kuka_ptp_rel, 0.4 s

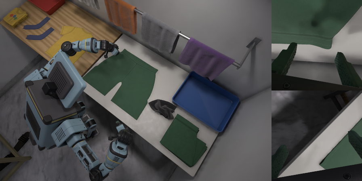R joints 63 89 4 107 -56 108 -142, 390 -438 134, -2 42 -91, 16 90 41, 110. L joints 138 21 -90 64 74 -73 43, 770 147 83, 54 -2 -84, 4 100 0, 70. Torso joints 210. Base. Camera 444 -631 1267, 17 31 -94, 80 -59 -5

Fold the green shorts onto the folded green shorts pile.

R: PTP_REL {A1 10.27, A2 -11.85, A3 -12.00, A4 -0.42, A5 4.18, A6 -4.13, A7 9.96}
